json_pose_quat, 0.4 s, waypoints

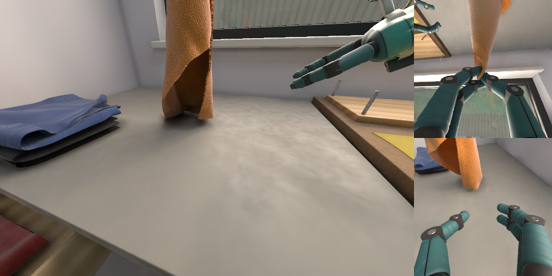R 526 -90 933, 29 77 -57, 94 -35 0, 50, tips 0 -34 146, 12 33 147, -12 33 147. L 550 142 1252, 54 -13 -83, 25 97 1, 0, tips 0 3 145, 12 -8 148, -12 2 144. Base. Head 14 32. Camera 189 22 979, 83 21 -52, 25 -97 0
{"right": {"position": [0.526, -0.090, 0.933], "rotation": [0.263, -0.729, -0.505, -0.380], "gripper": 0.050, "thumb": [0.000, -0.034, 0.146], "index": [0.012, 0.033, 0.147], "middle": [-0.012, 0.033, 0.147]}, "left": {"position": [0.550, 0.142, 1.252], "rotation": [0.286, 0.121, 0.950, -0.031], "gripper": 0.000, "thumb": [0.000, 0.003, 0.145], "index": [0.012, -0.008, 0.148], "middle": [-0.012, 0.002, 0.144]}, "base": [0.000, 0.000, 0.000], "head": [0.250, 0.550]}

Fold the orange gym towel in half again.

{"right": {"position": [0.531, -0.093, 0.934], "rotation": [0.215, -0.781, -0.437, -0.391], "thumb": [0.000, -0.035, 0.145]}, "left": {"position": [0.581, 0.117, 1.254], "rotation": [0.311, 0.086, 0.945, -0.046], "thumb": [0.000, -0.026, 0.124], "index": [0.012, 0.020, 0.132], "middle": [-0.012, 0.021, 0.133]}, "head": [0.252, 0.549]}
